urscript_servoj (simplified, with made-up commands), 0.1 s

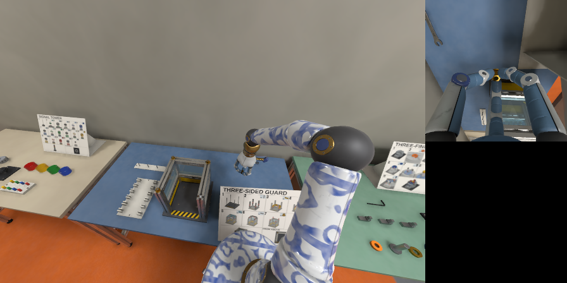R joints 22 34 38 106 -24 46 -125, 510 77 209, 2 6 -100, -89 45 0, 8, tips 0 -12 146, 10 6 146, -10 7 146. Torso joints 581. Base. Camera 23 164 852, 73 12 -67, 16 -99 0
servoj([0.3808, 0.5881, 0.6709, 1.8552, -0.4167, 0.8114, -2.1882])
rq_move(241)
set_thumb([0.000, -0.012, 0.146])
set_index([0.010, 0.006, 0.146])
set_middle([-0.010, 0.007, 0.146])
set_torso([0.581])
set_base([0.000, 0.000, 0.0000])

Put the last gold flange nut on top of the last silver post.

servoj([0.4153, 0.5261, 0.8051, 1.9076, -0.3961, 0.8797, -2.3880])
rq_move(255)
set_thumb([0.000, -0.001, 0.140])
set_index([-0.006, -0.002, 0.136])
set_middle([0.005, -0.002, 0.136])
